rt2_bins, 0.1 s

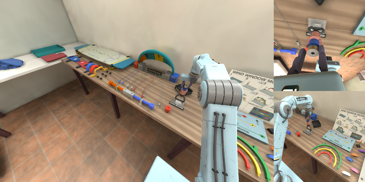R 649 238 1014, -1 0 -100, 34 -94 -1, 38. Base. Camera 6 234 1460, 58 44 -69, 60 -80 0

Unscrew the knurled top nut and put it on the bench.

0 128 128 128 128 128 128 253 128 128 128
